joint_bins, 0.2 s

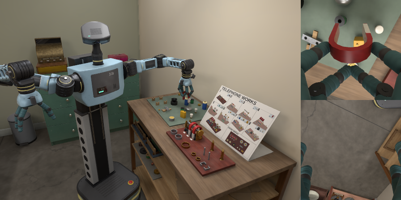R joints 60 125 -38 121 119 -103 -83, 250 -459 312, -1 1 -100, 0 100 1, 112, tips 19 -66 131, 19 66 131, -19 66 131, -19 -66 131. L joints 100 86 -92 106 -91 105 11, 388 454 187, -10 11 -99, 98 -14 -12, 48, tips 19 31 130, 19 -33 131, -19 -5 130, -19 5 130. Torso joints 692. Base. Camera 1103 -671 735, -62 67 -41, 74 68 -1

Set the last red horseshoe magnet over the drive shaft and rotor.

128 128 128 128 128 128 128 255 128 128 128 128 128 128 128 128 128 128 128 128 135 107 120 116 134 129 80 76 128 128 128 128 128 128 128 128 128 128 128 128 128 128 128 128
